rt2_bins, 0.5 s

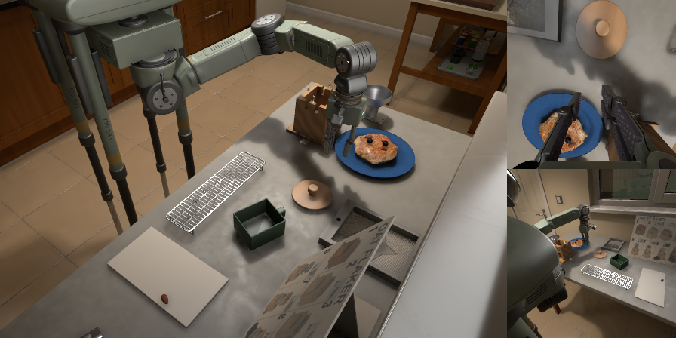R 695 233 95, 0 0 -100, -95 -32 0, 33. Base. Camera 1089 -464 711, -53 52 -67, 69 72 1

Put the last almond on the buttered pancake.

0 128 32 128 128 128 105 184 128 128 128
